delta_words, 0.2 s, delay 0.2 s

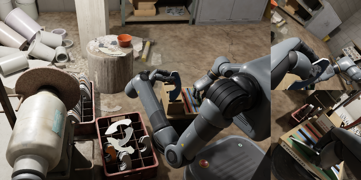R 378 943 1049, 6 100 6, -96 7 -27, 2, tips 17 37 123, 24 55 124, 6 56 124, -14 43 57. L 197 762 996, 99 14 7, 8 -10 -99, 0, tips 16 -38 123, 24 -53 125, 6 -54 125, -13 -48 121. Base. Camera 1302, 1 65 76, 100 -2 0

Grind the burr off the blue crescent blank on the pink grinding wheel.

R up 2 open 12t500495500i501507500m500506500r500498508 L left 2 up 52 away 3 tipaway 0t506467483i498522489m500511494r500500500 B500500500
